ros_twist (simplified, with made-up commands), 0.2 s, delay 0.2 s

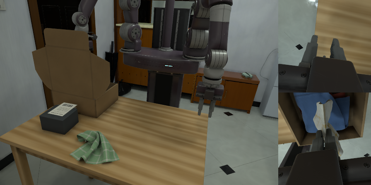R 295 -353 234, -1 1 -100, 0 -100 -1, 7. L 383 284 135, 0 0 -100, -1 -100 0, 30. Base. Camera 1106 253 510, -86 -31 -41, -35 93 4

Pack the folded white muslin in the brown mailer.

right_twist: {linear: {x: 0.003, y: -0.058, z: -0.010}, angular: {x: 0.00, y: 0.00, z: 0.00}}
right_gripper: {position: 0.006}
left_twist: {linear: {x: 0.000, y: -0.004, z: 0.001}, angular: {x: 0.00, y: 0.00, z: 0.00}}
left_gripper: {position: 0.030}
cmd_vel: {linear: {x: 0.000, y: 0.000}, angular: {z: 0.00}}
